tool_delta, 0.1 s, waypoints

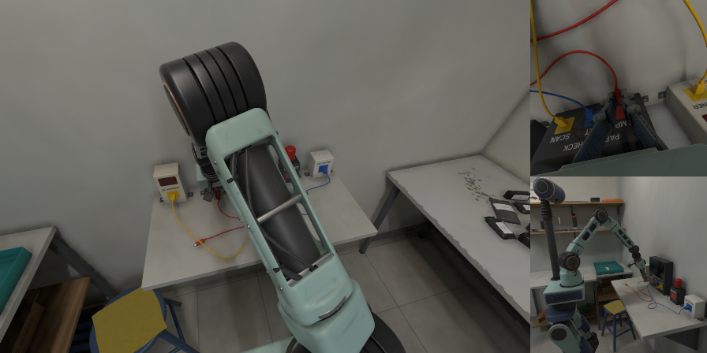R -174 612 575, -9 94 34, -97 0 -24, 12. Base. Camera 681, 0 67 74, 100 0 0

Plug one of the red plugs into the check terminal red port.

R498500501500500499488 B500500500
